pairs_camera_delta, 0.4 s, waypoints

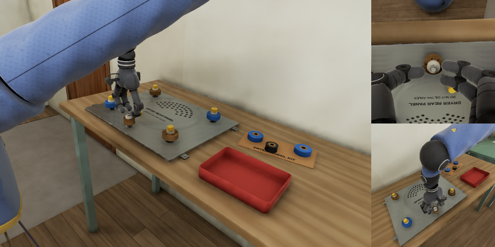R -214 -39 973, -5 89 46, -66 -38 65, 28, tips 0 -27 158, 15 24 160, -15 24 160. Base. Camera 466, 6 -89 -45

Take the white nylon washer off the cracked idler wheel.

position x=-1 y=+16 z=+8 rotation rx=-0.4 ry=-0.1 rz=+0.2 grip=-8 thumb thumb_x=+0 thumb_y=+5 thumb_z=+0 index index_x=+0 index_y=-4 index_z=+0 middle middle_x=+0 middle_y=-3 middle_z=+0 | base forward=+0 left=+0 turn_left=+0.0
